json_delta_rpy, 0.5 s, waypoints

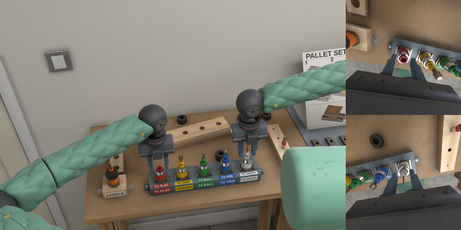R 654 -152 108, 0 0 -100, -21 -98 0, 33. L 715 141 98, 0 0 -100, -20 -98 0, 38. Base. Camera -167 324 1041, 75 -21 -63, -32 -95 -7

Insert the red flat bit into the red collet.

{"right": {"position": {"x": -0.5, "y": -1.0, "z": 23.5}, "rotation": {"roll": 0.0, "pitch": 0.1, "yaw": 0.5}}, "left": {"position": {"x": 0.2, "y": -3.4, "z": 23.4}, "rotation": {"roll": 0.2, "pitch": 0.1, "yaw": -0.3}}, "base": {"forward": 0.1, "left": 0.1, "turn_left": 0.0}}
